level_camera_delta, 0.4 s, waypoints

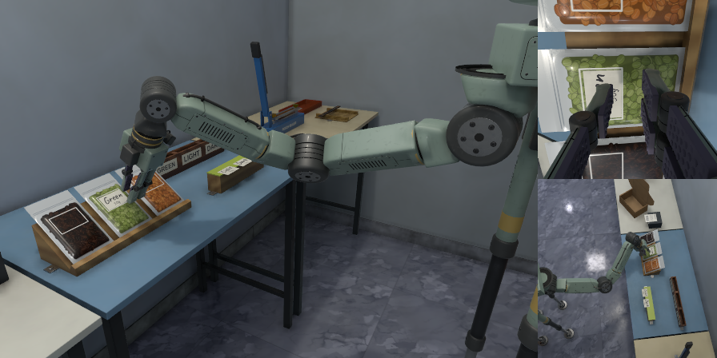R -314 376 812, -41 88 23, 76 47 -44, 24. Base. Camera 484, 0 40 92, 100 0 0

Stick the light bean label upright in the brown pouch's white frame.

R617498601515501526500 B500500500
